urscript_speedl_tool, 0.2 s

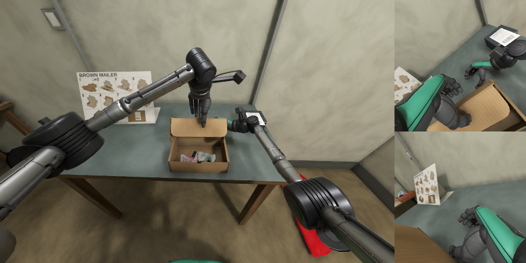R 45 438 506, -84 50 -21, -25 0 97, 59, tips 16 10 124, 21 83 125, 4 84 125, -12 84 121, -28 87 109. L 21 296 412, -2 99 -14, -2 -14 -99, 53, tips 15 -10 124, 21 -78 126, 4 -78 125, -12 -80 122, -27 -81 110. Base. Camera 1300, 0 66 75, 100 1 0

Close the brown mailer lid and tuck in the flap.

speedl(in_tool([0.000, 0.000, 0.000, 0.00, 0.00, 0.00]), a=5) # right
rq_move(90) # right
set_thumb([0.000, 0.000, 0.000]) # right
set_index([0.000, 0.000, 0.000]) # right
set_middle([0.000, 0.000, 0.000]) # right
set_ring([0.000, 0.000, 0.000]) # right
set_little([0.000, 0.000, 0.000]) # right
speedl(in_tool([0.000, 0.061, 0.081, 0.38, 0.00, -0.01]), a=5) # left
rq_move(151) # left
set_thumb([0.000, -0.007, -0.001]) # left
set_index([0.000, 0.000, 0.000]) # left
set_middle([0.000, 0.000, 0.000]) # left
set_ring([0.000, 0.000, 0.000]) # left
set_little([0.000, 0.000, 0.000]) # left
set_base([0.000, 0.000, 0.00])
